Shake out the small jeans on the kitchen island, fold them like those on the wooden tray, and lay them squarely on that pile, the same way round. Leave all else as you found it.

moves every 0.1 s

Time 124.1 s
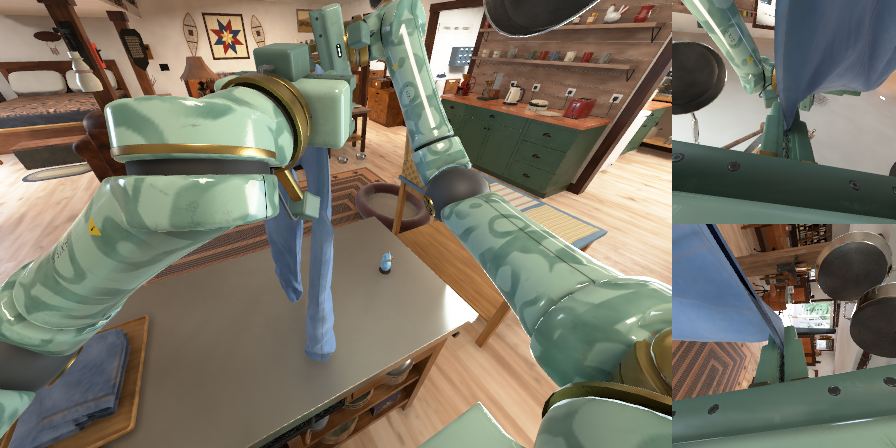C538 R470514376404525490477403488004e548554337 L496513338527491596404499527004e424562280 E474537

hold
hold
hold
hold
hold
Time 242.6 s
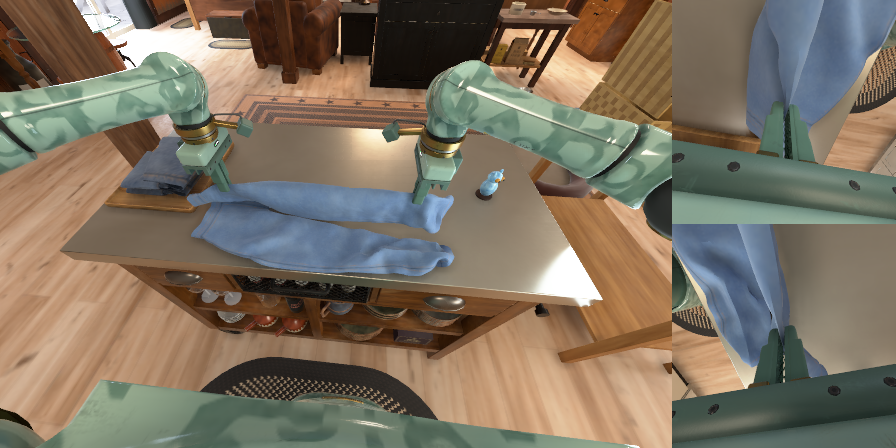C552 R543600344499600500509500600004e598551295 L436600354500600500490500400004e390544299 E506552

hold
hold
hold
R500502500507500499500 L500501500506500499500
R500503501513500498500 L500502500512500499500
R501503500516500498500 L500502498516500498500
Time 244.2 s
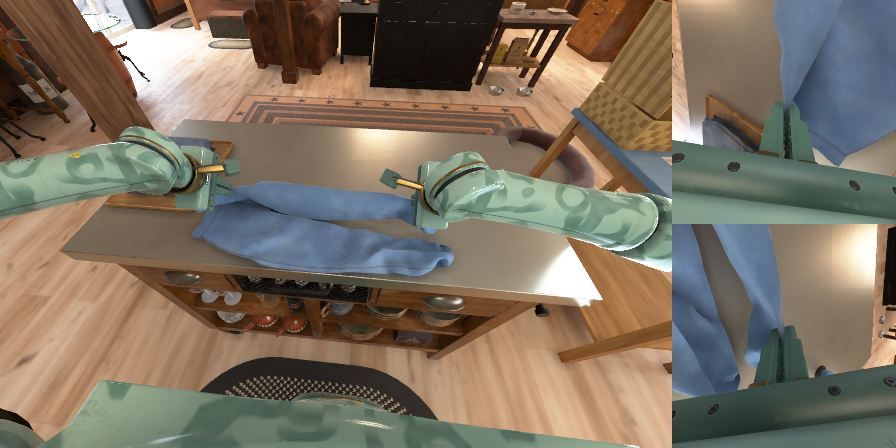C552 R543601345506575566507434575004e609562285 L436601354506578562492562422004e374551281 E506552

R501501499516500498500 L500500499516500498500
R501501500517500498500 L500500499516500498500
R501501500517500498500 L500500499516500498500
R500500500517500498500 L500499499516500498500
R500500499516501499500 L499499499515499499500
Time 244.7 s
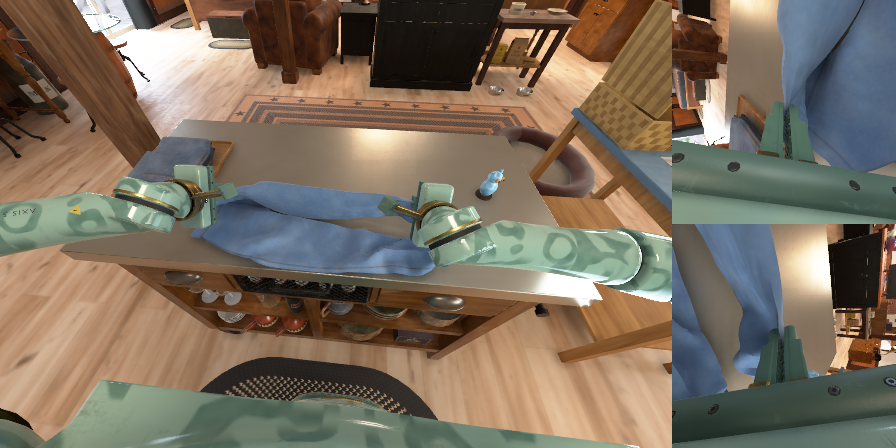C552 R543601345508552585505415552004e610569281 L436600354508558581494581442004e371555274 E506552

R500500499510501499500 L500500499510500499500
hold
hold
hold
hold
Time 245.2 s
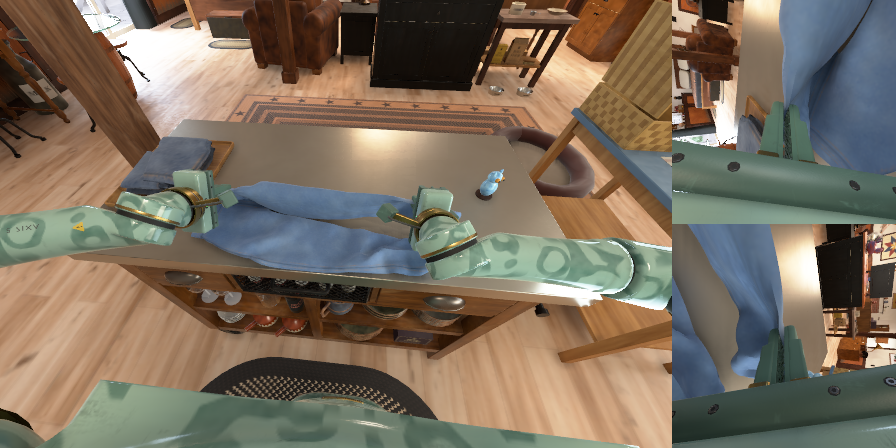C552 R543601345509547588504412547004e609572280 L436600354508553584495585447004e370556273 E506552

hold
hold
hold
R501505496501500500500 L499504497501500500500
R501510493502500500500 L498507494
R501513491502500500500 L498508493502500500500
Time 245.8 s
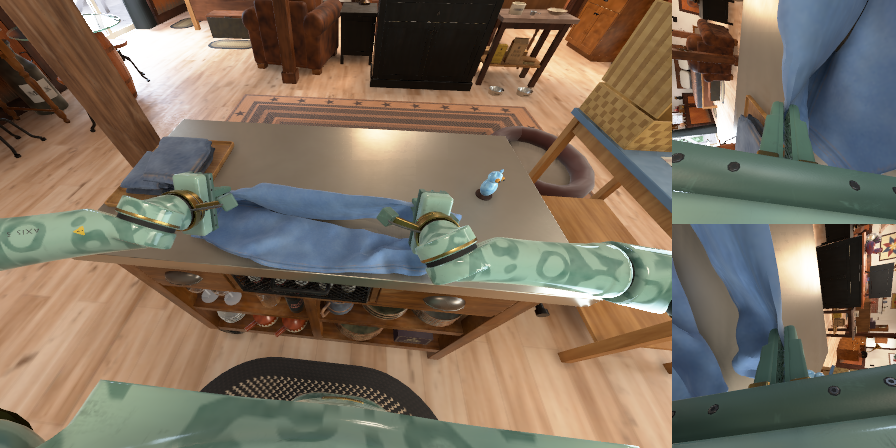C552 R543603344509546588504411546004e610573279 L436601353508553585495585448004e370556272 E506552

R501513492502500500500 L498508494
R501513492502500500500 L498509494502499500500
R501512492 L498509494502499500500
R500510489501500499500 L498509491
R500507487 L497509488
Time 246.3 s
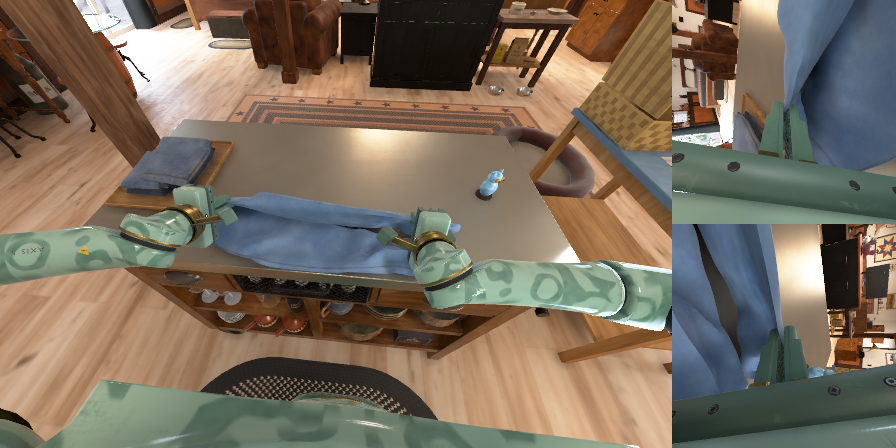C552 R543609339508544589504410544004e610577277 L435605349508550586495586450004e370558270 E506552

R500505486e501502497 L497509486
R500505486 L498508485
R499505486 L498508486
R500505487 L498508487
R500503492 L498506491
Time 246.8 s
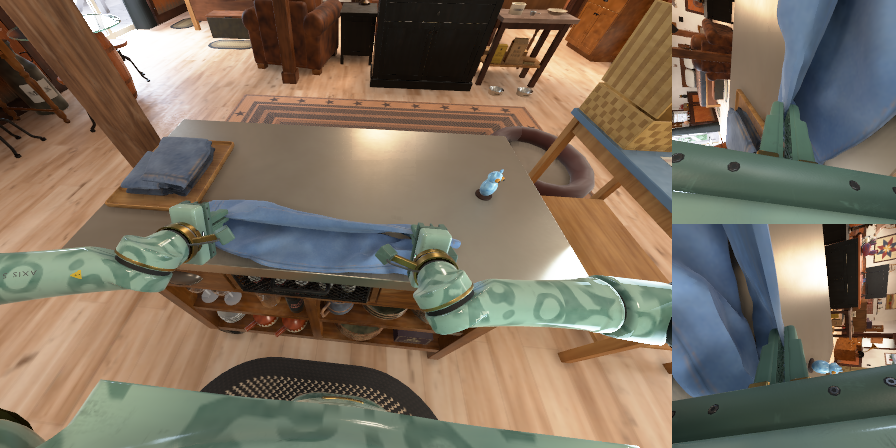C552 R543611332508544589504410544004e610580274 L434610342508550586495587450004e368558267 E506552

L499503496
hold
hold
hold
hold
R500504495499501500500 L499505496500500500500
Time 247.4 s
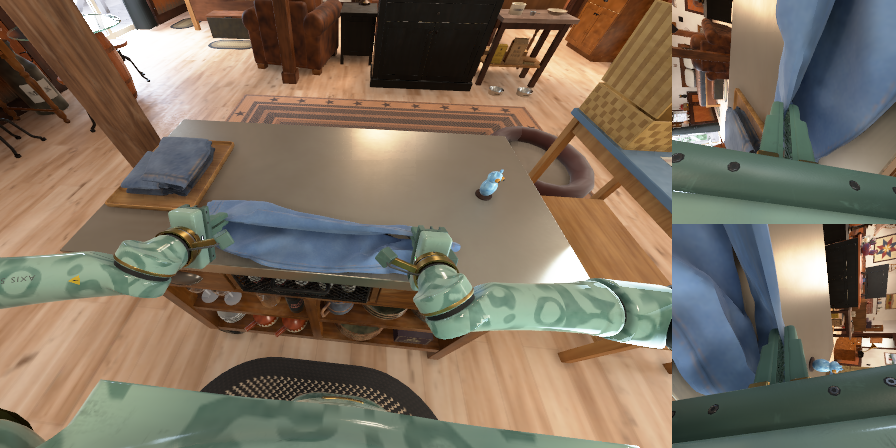C552 R542611331508544589504410544004e610580274 L434610341508550586495587450004e368559267 E506552

R499506490498501500500 L500509492499500500500
R498507488497500500500 L500511489
R498507488497500501500 L500510489499500500500
R498507488497500501500 L500511490498500500500
R497507488497500500500 L501511490498500500500
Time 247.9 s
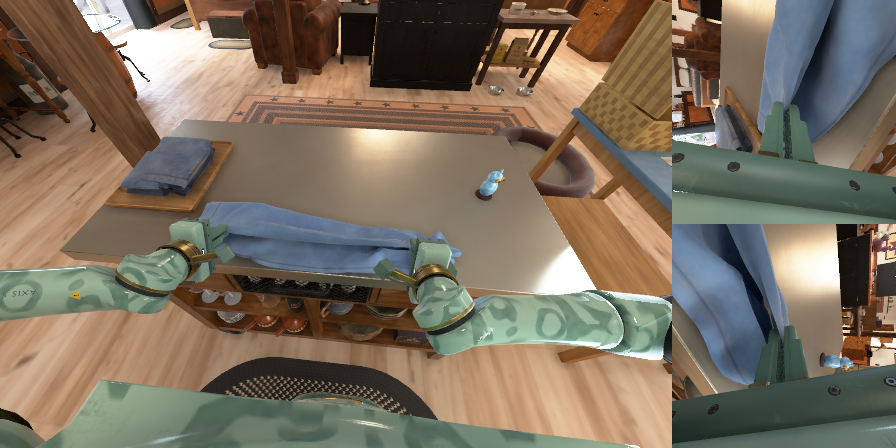C552 R541614325508548587505413548004e610583272 L434615337508552585495585448004e368560265 E506552

R497509489497500500500 L501512490498500500500
R497512489497500500500e498504499 L501514490497500500500e500499502
R497513489e498503499 L500515491496500500500
R497512491498500500500e498504498 L500514492496500501500
R498508494e499503498 L500509494
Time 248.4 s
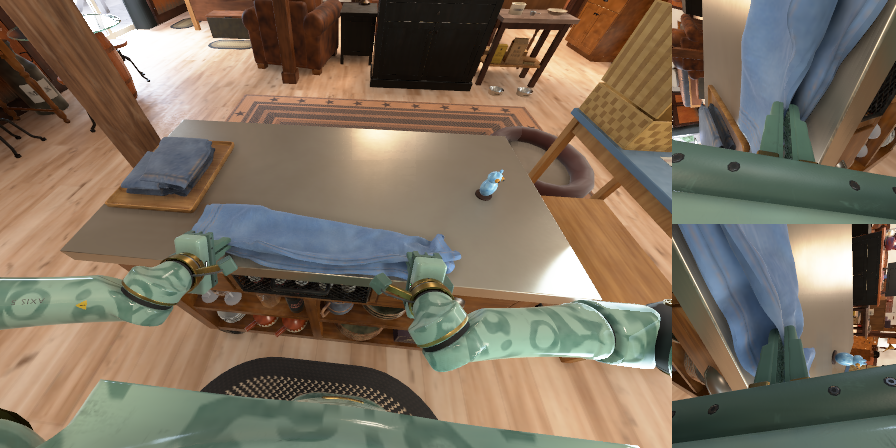C552 R540620320508553585505415553004e608586271 L434622332508557582494582443004e369561266 E506552

Re500501500 L500504497
hold
hold
hold
hold
R501501500500500500518 L500500500500500500518
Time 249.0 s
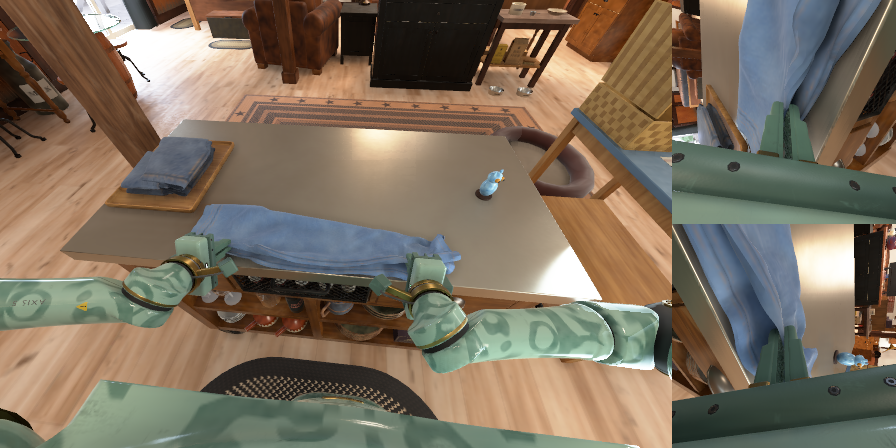C552 R540620320508553584505415553004e608587270 L434622332508558581494582443004e369561266 E506552

R501500500 L500499500
R500499499 L500499499
R500499498 L500499498
R499498494 L499498494
R499496490 L499495491
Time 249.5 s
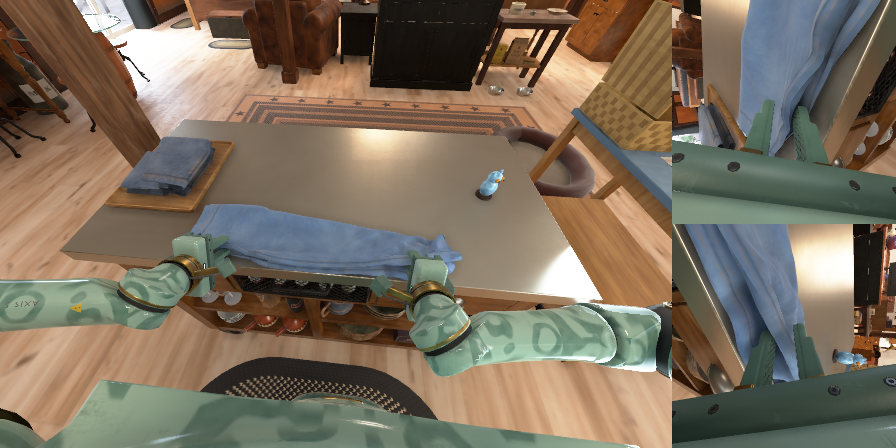C552 R540618318508553584505415553022e608587270 L434621330508558581494582443022e368560265 E506552

R499494488 L499493489
R500494489499500500503 L499493489499500500503
R501494493493500501500 L498494493494500500500
R501495497487500502503 L498494497489500501503
R502495499484500502500 L497494500486500502500
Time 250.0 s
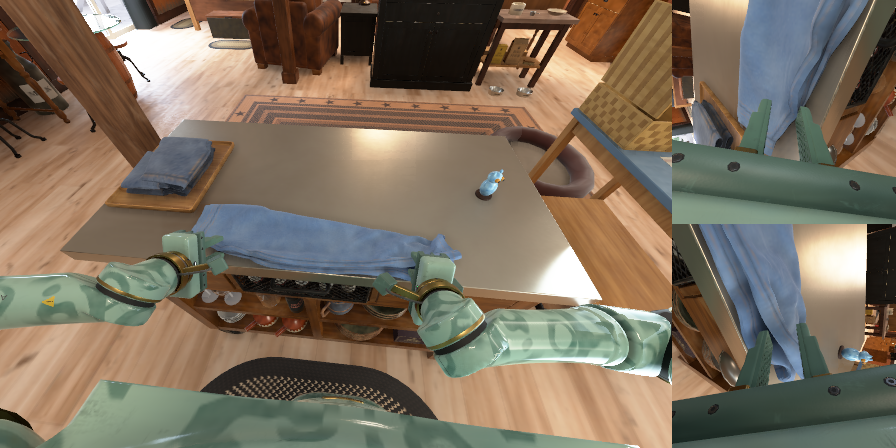C552 R540615314507561579506421561028e608588269 L433617327507564576494577436028e366556263 E506552

R502494499483500501503 L497494500485500502500
R503494499484500501500e500489512 L497493498485500502500
R502494498484500502500 L497493497485500502505
R503494498483500502500 L498493497485500502500
R504493499483500502513 L497492499485500501505
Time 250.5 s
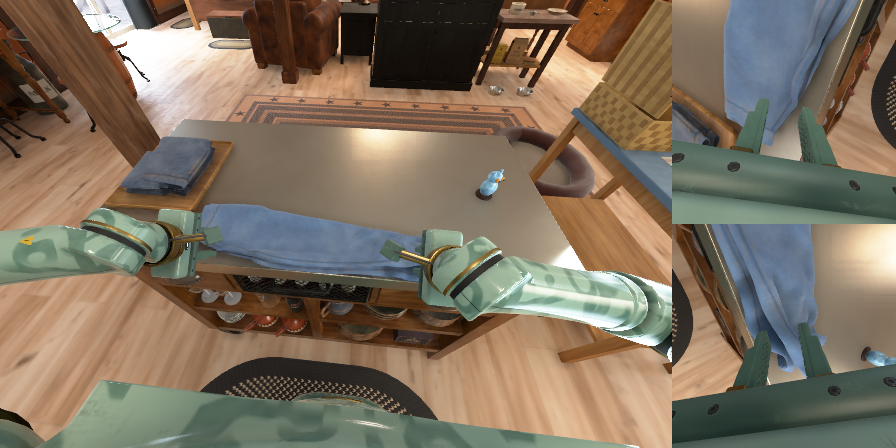C552 R541610314505584555508445583043e609583273 L432612326504584554492555417038e366552265 E506552

R513492503484500501500 L494489504486500501500
R522491507485500501511 L492487509487500501504
R529490509486500501500 L492484512488500502500
R529490509486500502512 L491484512488500502504
R529489509486500502500 L490484512488500501500
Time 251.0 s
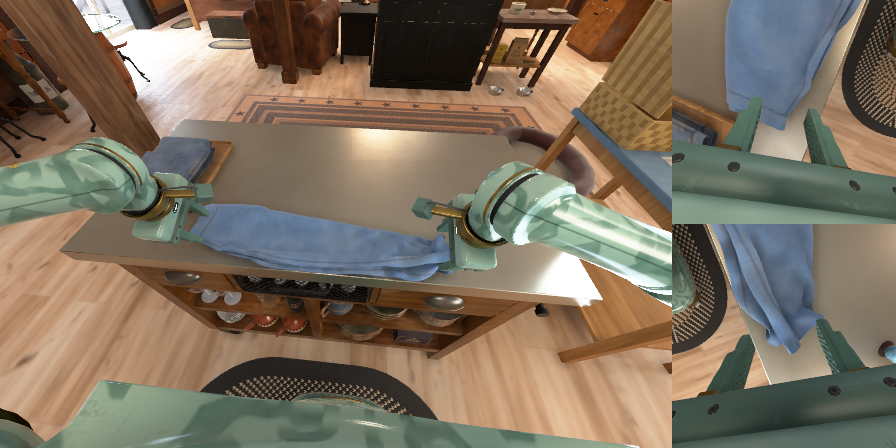C552 R553605317503595530509469595067e616572273 L428604331503594534491534406046e368549269 E506552

R528489510486500502511 L490484512488500501505
R528489510486500501500e508482499 L490483512488500502500
R529489509486500501511 L491483512488500502504
R529489509485500501500 L491483512488500501500
R527489509487500501500 L491484511489500501500
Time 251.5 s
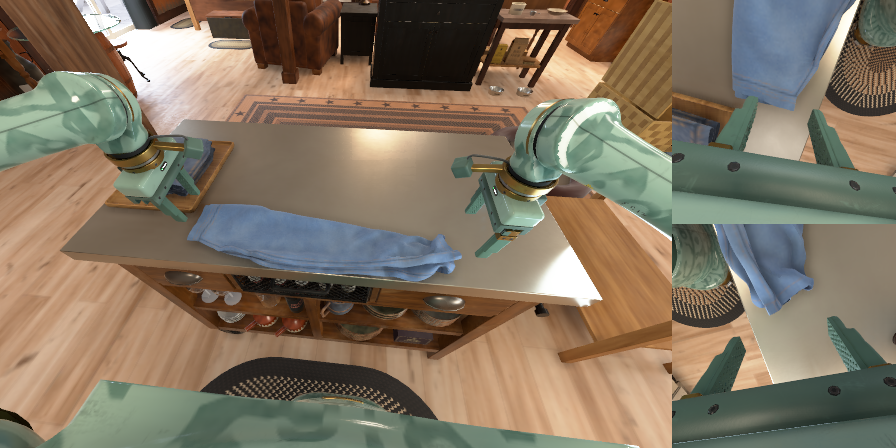C552 R567599322500600507509493599089e621563272 L423595337501599515490515402055e372546277 E506552

R517493506492500501500 L494490507493500501500
hold
hold
hold
hold
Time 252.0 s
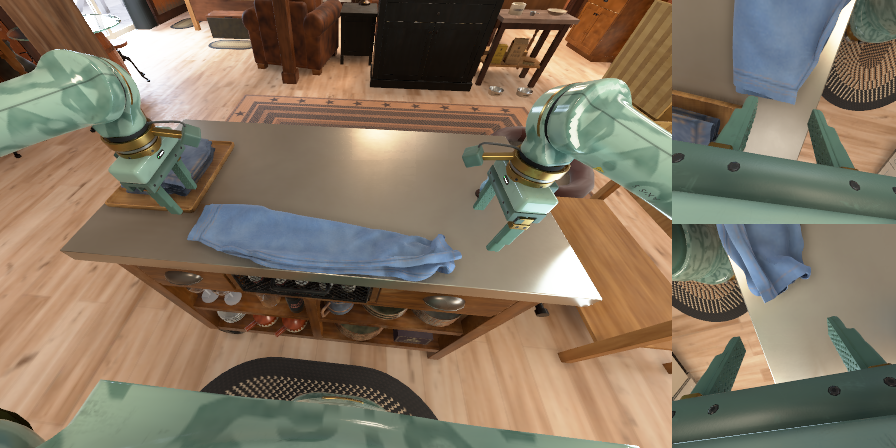C552 R571597324500600500509500600089e621560273 L422592338501600509490509401055e373545280 E506552

hold
R500502499
R500502499 L500502500
R500502500
hold
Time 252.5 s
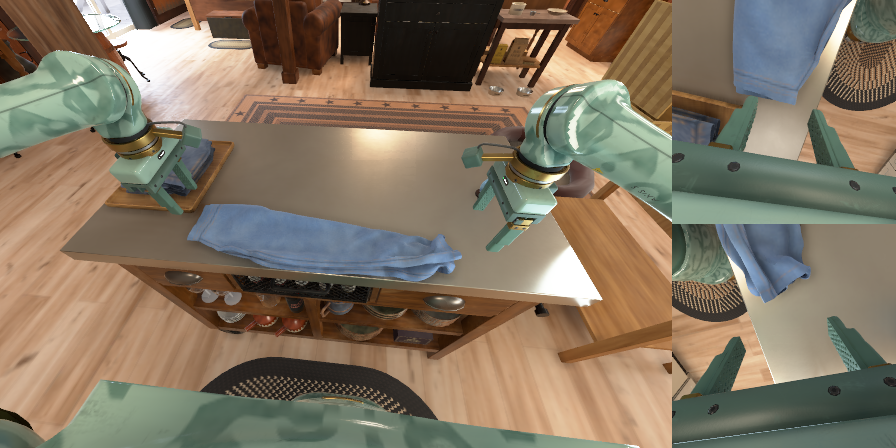C552 R571598324500600500509500600089e621560273 L422593339501600509490509401055e373545280 E506552

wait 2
B501500500
B506500500
B512501500
B517502500
B521502500
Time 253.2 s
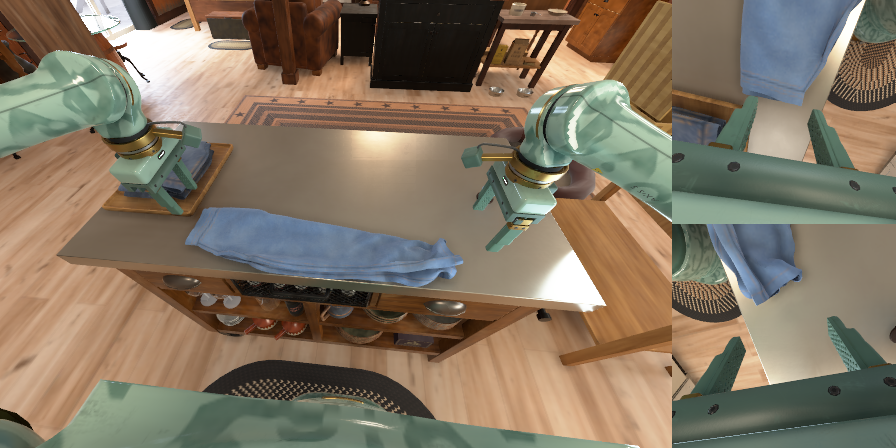C552 R571598324500600500509500600089e621560273 L422593339501600509490509401055e373545281 E506552

B523501500
B524501500
B522502500
B518502500
B513501500
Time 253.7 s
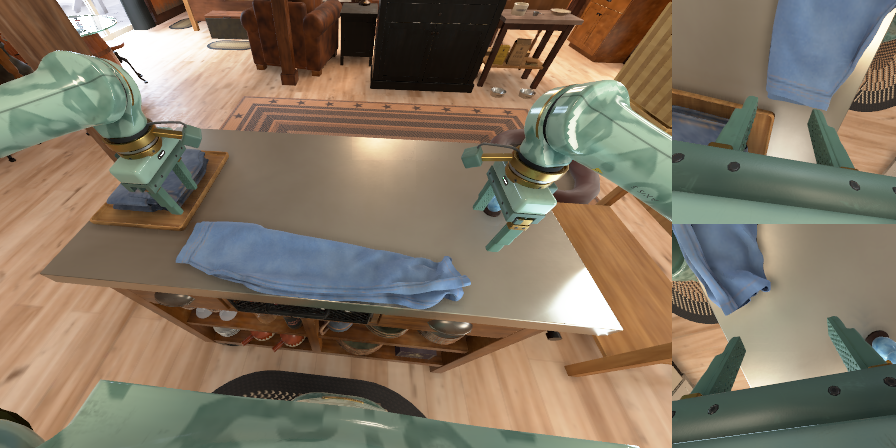C552 R571598324500600500509500600089e621560272 L422593338501600509490509401055e373545280 E506552

B507500500
hold
hold
hold
hold
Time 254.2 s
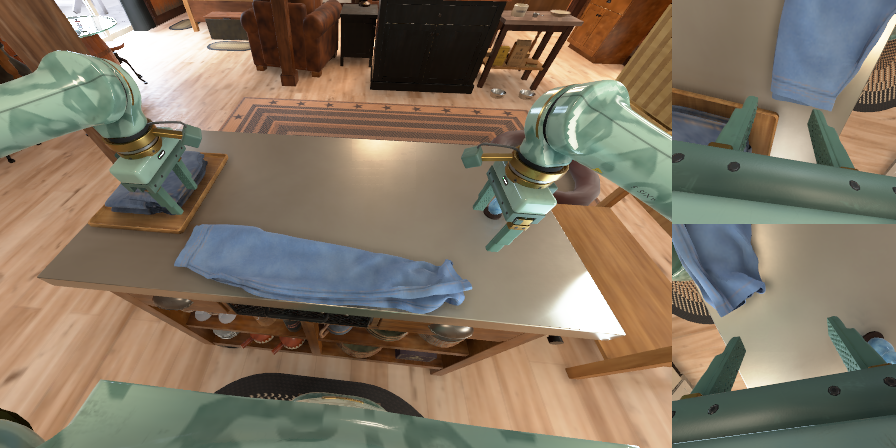C552 R571598324500600500509500600089e621560273 L422593339501600509490509401055e373545281 E506552

hold
hold
hold
hold
R500501499500501500500 L500501500500499500500
R499503497500507500500 L498502498500493500500
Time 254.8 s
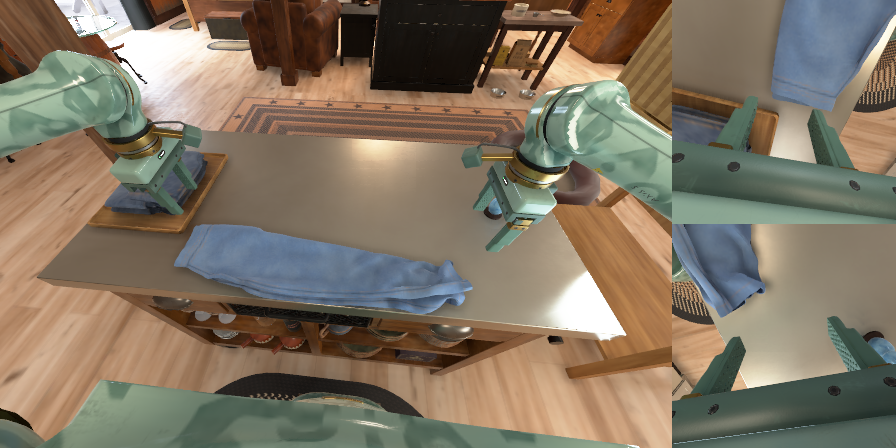C552 R571598323500600500511500599089e621560273 L422593339501600509492509401055e373545280 E506552

R498504495500514500497 L497502497499486499503
R497504494500518500500 L496503497499482499500
R497504493500518500500 L496503497499482499500
R497505493500518500500 L496503496499482500500
R496504493500518501500 L496503496499482500500
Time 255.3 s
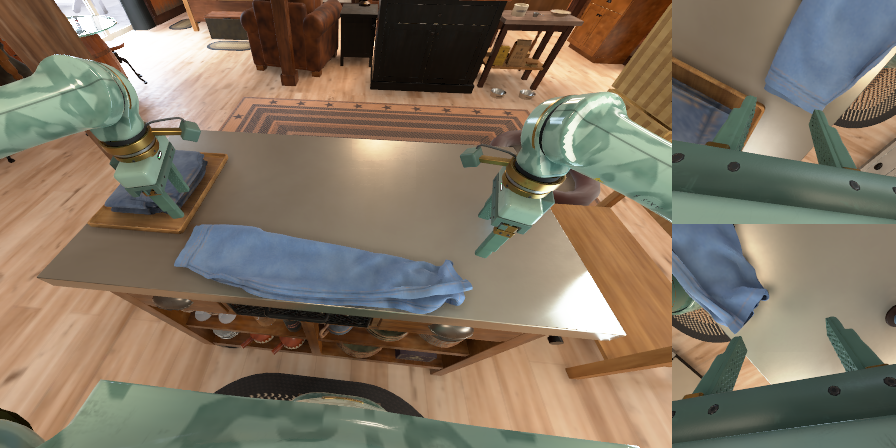C552 R569600320500600500541499591086e622559272 L420594337499600507523507403058e373544279 E506552

R496504494500518501500 L496503497499482499500
R497504494500518500500 L496502497499482499503
R497505493499517500500 L496502497499482499500
R497505493499517500497 L496503496499482499500
R497505493500517500497 L496504496499483500500
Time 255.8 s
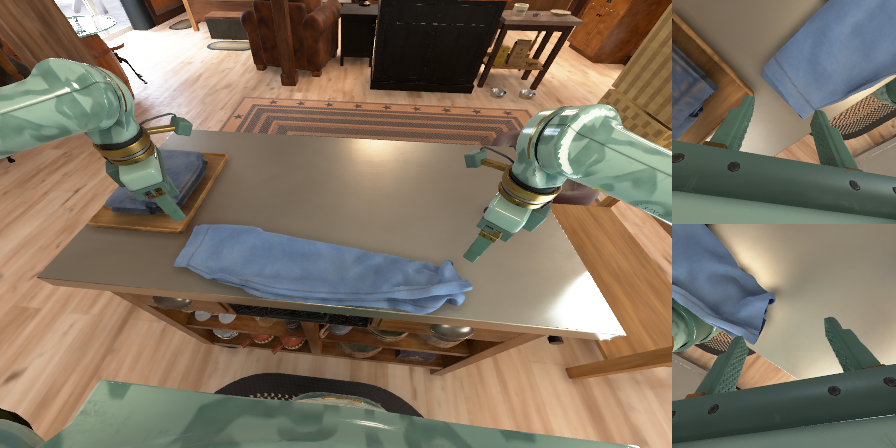C552 R568601317500600500568500573083e623557271 L418595335499600505554505416061e372544278 E506552

R497504494500518500500 L496503497499482500500
R497504494500518501500 L496503497500482499500
R497504494500518501500 L496503497500482499500
R497504493500518500500 L496503496499483499500
R497504493499518500500e501499499 L496502497499482499503
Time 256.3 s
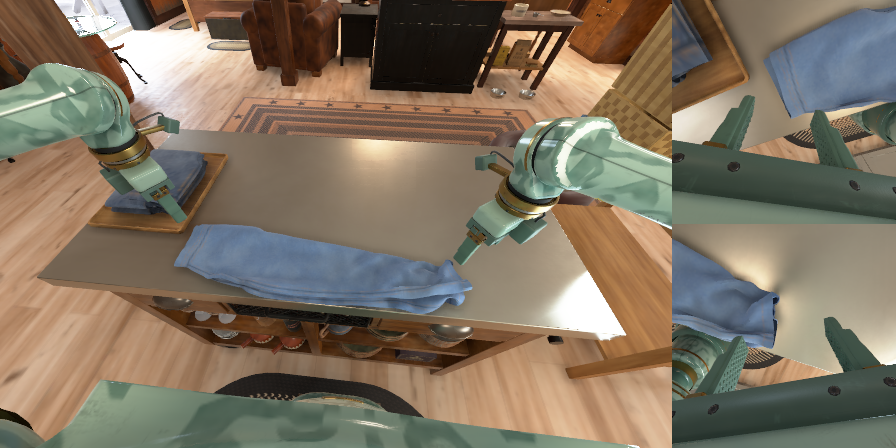C552 R566603314500600500588500547083e624556270 L416596334499600503578503437061e371544276 E506552

R497505493499517500500 L496503497499482500500
R497505493500517500500 L496503497499482500500
R497504494500518500500 L496503496499483499500
R497504494500518501497 L496503496499483499500
R496505493500517501500 L496503497499482499500
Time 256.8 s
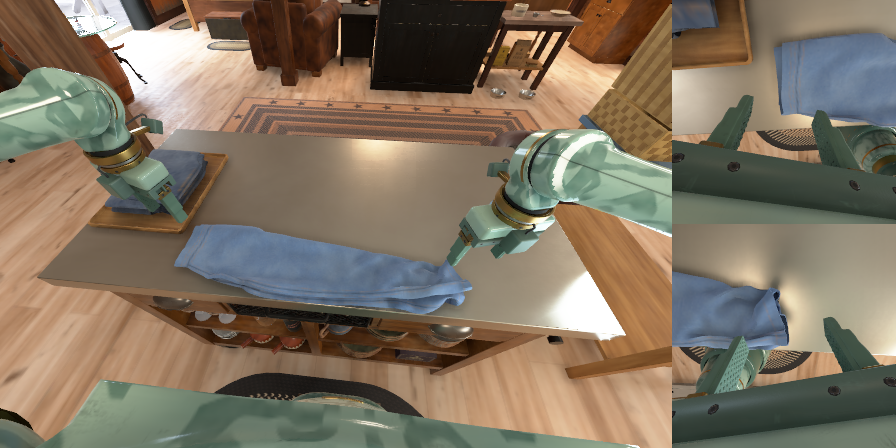C552 R565605311500600500599500516080e625556269 L414597332499600501594501465064e370543275 E506552

R497505493500518500500 L496503497499482499503
R497504494500518500500 L497503497499483499500
R497504494500516500500 L497502497499484500500
R498503496500510500500 L498502498500489500500
hold
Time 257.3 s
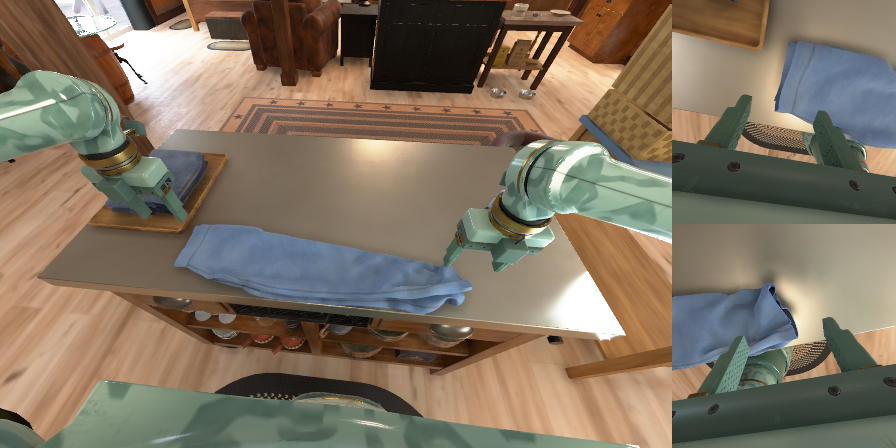C552 R563606308500600500600500491080e625555269 L412598331500600500600500491067e369543273 E506552

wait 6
R500501499
hold
hold
hold
R500509497499501498497
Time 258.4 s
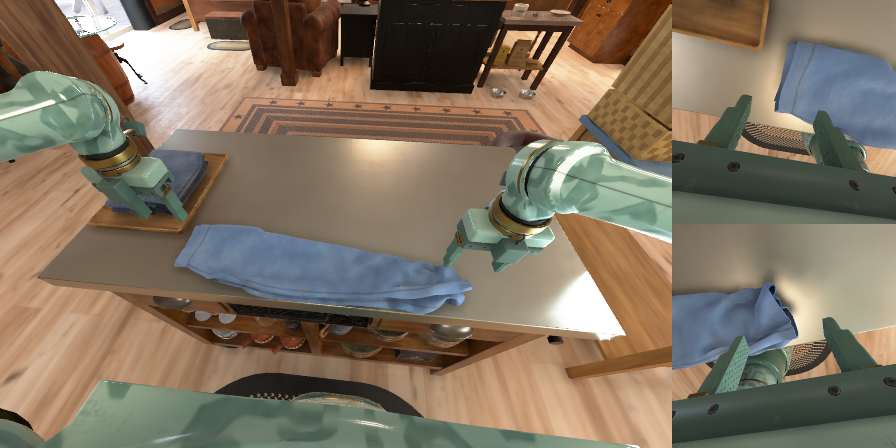C552 R563606308500600500600500491080e625555269 L412598331500600500600500490067e369543273 E506552

R499518495499501496500
R498522495500500496500
R498521495500500496500
R499519496
R499517499
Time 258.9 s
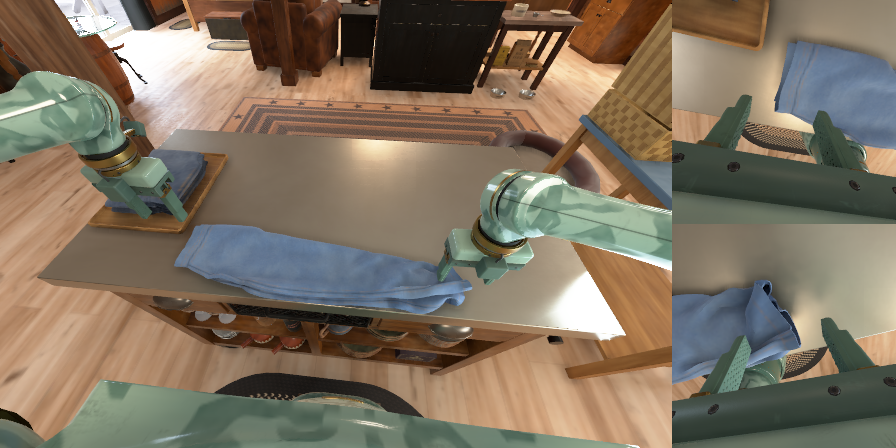C552 R562617306507600499599493490077e623559271 L412598331500600500600500490067e369543273 E506552

R500515500
R500515500
R500515500
R500516499
R501515500
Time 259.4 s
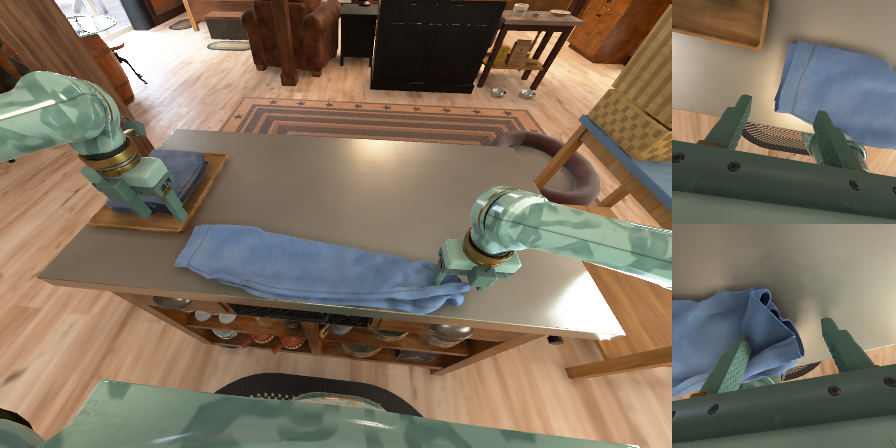C552 R562624306507600499599493490077e622564270 L412598331500600500600500490067e369543273 E506552

R500514500
R500509500
hold
hold
hold
hold
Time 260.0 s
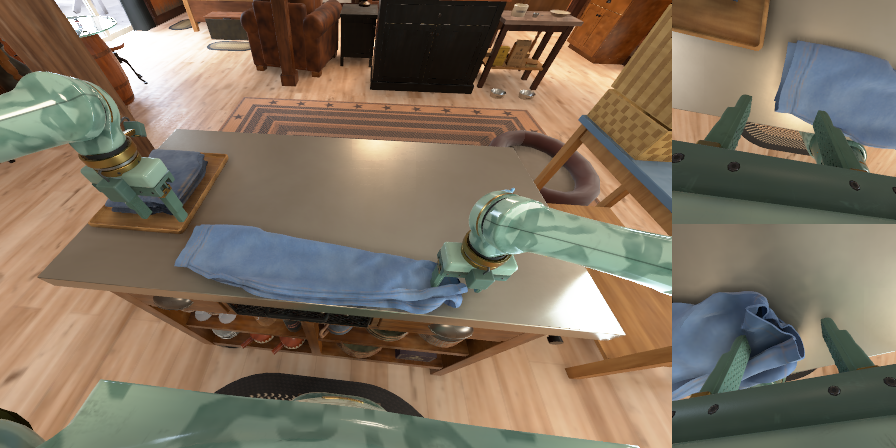C552 R562626306505600500599495491076e622565269 L412598331500600500600500491067e369543273 E506552

R499505500500500498491
R498505500500500498483
R497505500 L500501500
R497504500500500499492
R496504500
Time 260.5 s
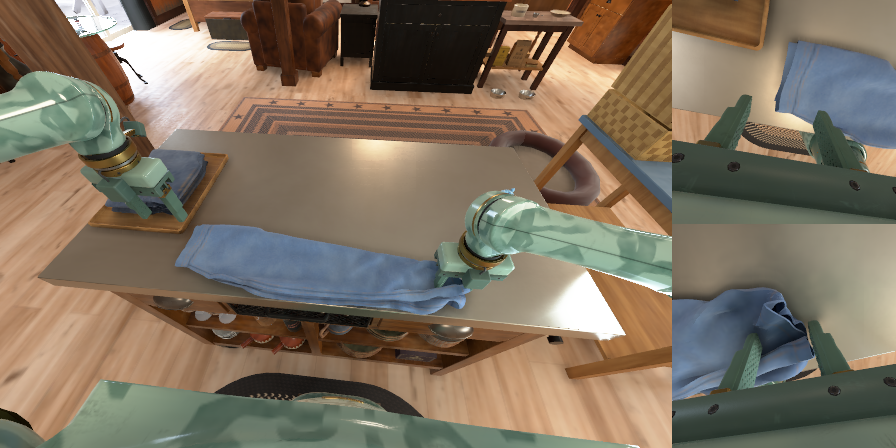C552 R561626306506600500599494491051e621565271 L412598331500600500600500490067e369543273 E506552

R497504500499500499492
R497504500
R497504500500500499491
R496504500
R496503499500500499492
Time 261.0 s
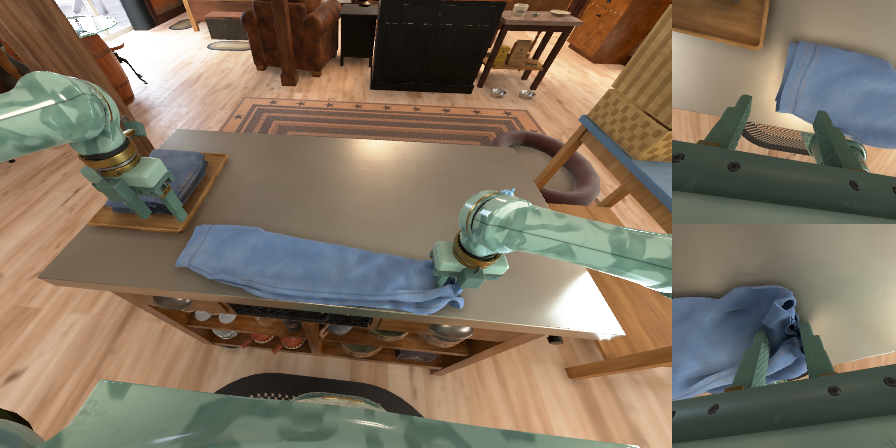C552 R559626306506600500599494491034e620566272 L412598331500600500600500490067e369543273 E506552

R496504499
R497504500500500499490
R496503500
R496503500500500500493
R496503500
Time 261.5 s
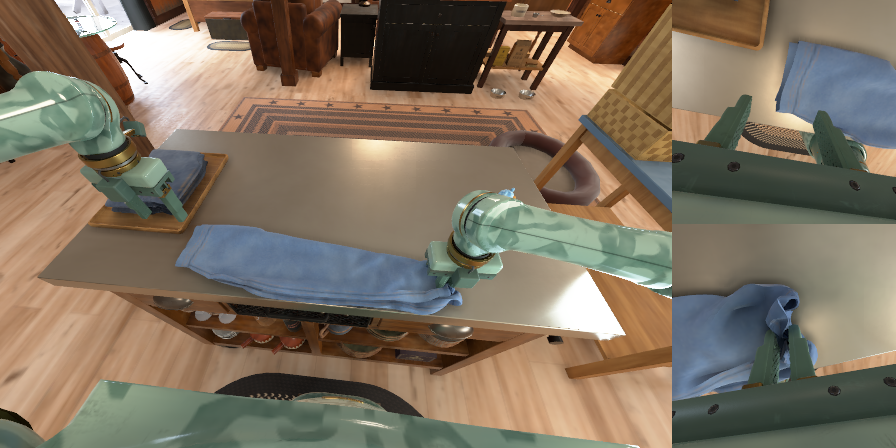C552 R557626307507600500599493491012e618566274 L412598331500600500600500490067e369543273 E506552

R496503500500500500494
R496503499500500500494
R496504499
hold
hold
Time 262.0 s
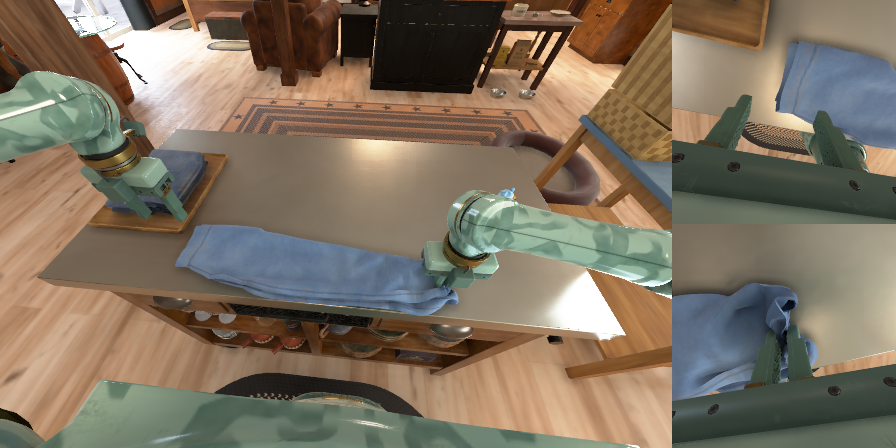C552 R555626307507600500599493491009e617566275 L412598331500600500600500490067e369543273 E506552

hold
R499504500
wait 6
R498498500
R496492500
R495488500e498493506
R495487500
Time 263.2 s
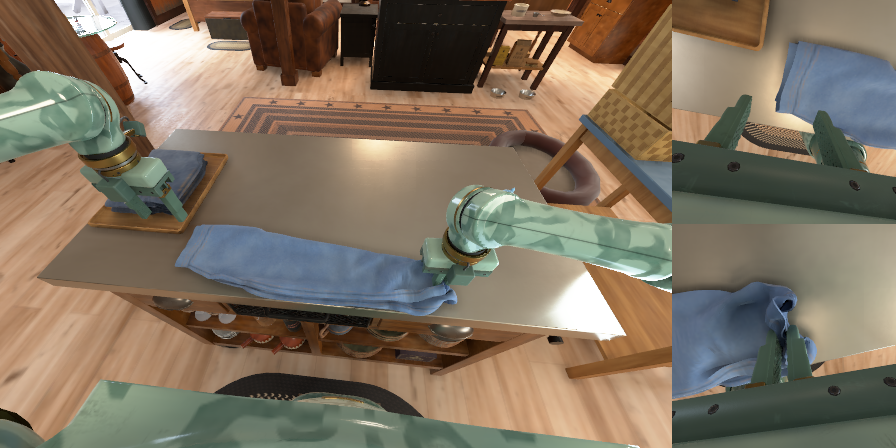C552 R554623307507600500599493491008e616565277 L412597331500600500600500490067e369543273 E506552

R495486500
R495486501
R492486501499500499500
R489486501
R486486502500500498500
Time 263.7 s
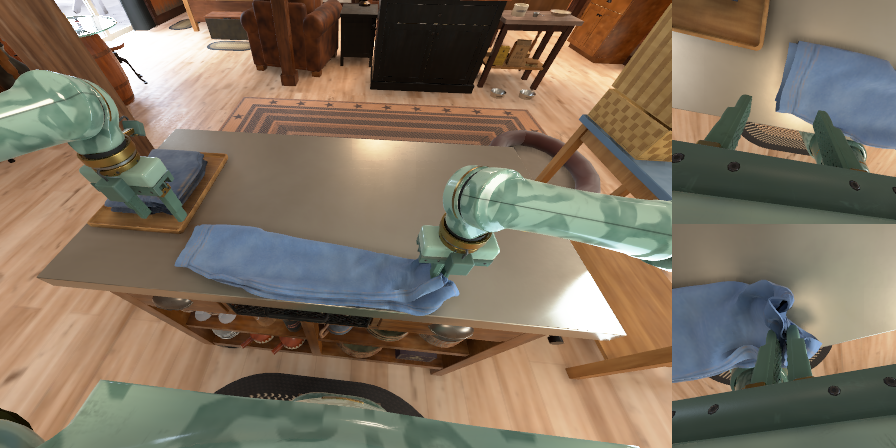C552 R550614307508600499599492491008e614560281 L412597331500600500600500491067e369543273 E506552

R486486502500500498500
R486485502
R486486501499500499500
R485489502499500497500
R484492502500500495500
